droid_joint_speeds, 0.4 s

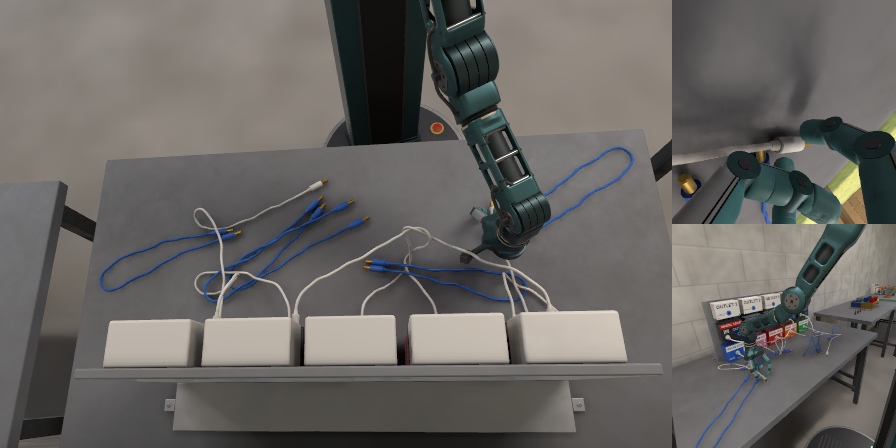R joints -9 29 41 -3 -64 -154, 443 85 778, -53 15 -84, -80 23 55, 34, tips 0 29 106, 20 12 153, -20 12 153. Torso joints 776. Base. Camera 717 -234 1799, -34 -1 -94, 27 95 -11

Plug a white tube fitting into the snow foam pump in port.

[-0.01, 0.05, -0.16, 0.00, 0.11, 0.02, 0.77, 0.000, 0.000, 0.000, 0.000, 0.000, 0.000, 0.000, 0.000, 0.000, 0.000, 0.000, 0.000, 0.000]
